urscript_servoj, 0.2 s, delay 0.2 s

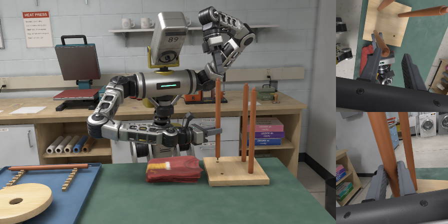R joints 67 29 -89 96 -6 28 -106, 406 115 166, -9 100 0, 100 9 0, 19. L joints 144 25 -105 88 122 -102 -46, 409 119 411, 23 12 -97, 95 -26 19, 35. Torso joints 381. Base. Camera 1479 -404 553, -93 27 -25, 29 96 -3
servoj([1.1738, 0.5069, -1.5446, 1.6720, -0.1097, 0.4897, -1.8571]) # right
rq_move(211) # right
servoj([2.5136, 0.4403, -1.8241, 1.5310, 2.1368, -1.7799, -0.8020]) # left
rq_move(173) # left
set_torso([0.381])
set_base([0.000, 0.000, 0.0000])

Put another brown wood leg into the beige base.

servoj([1.1620, 0.5076, -1.5431, 1.6644, -0.1120, 0.4979, -1.8661]) # right
rq_move(255) # right
servoj([2.5798, 0.4206, -1.9239, 1.5319, 2.1980, -1.7207, -0.1808]) # left
set_torso([0.382])
